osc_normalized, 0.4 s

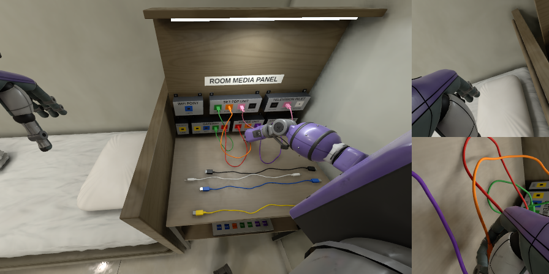R 488 -492 833, 53 -45 -72, 40 88 -26, 0, tips 17 42 107, 19 51 108, 7 45 63, -10 43 56. L 468 152 1187, 0 0 -100, -100 0 0, 96, tips 15 12 123, 21 -106 124, 4 -106 125, -13 -107 122. Base. Head -27 46. Camera 131 -36 1376, 62 -31 -72, -45 -89 0

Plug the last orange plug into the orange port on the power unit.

[-0.051, 0.032, -0.049, 0.183, -0.085, -0.055, 1.00, 0.000, 0.000, 0.000, 0.000, 0.000, 0.000, 0.000, 0.000, 0.000, 0.000, 0.000, 0.000, 0.000, 0.000, 0.000, 0.000, 0.000, 0.000, -1.00, 0.000, 0.000, 0.000, 0.000, 0.000, 0.000, 0.000, 0.000, 0.000, 0.000, 0.000, 0.000, 0.000, 0.000, 0.000, 0.000, 0.000]
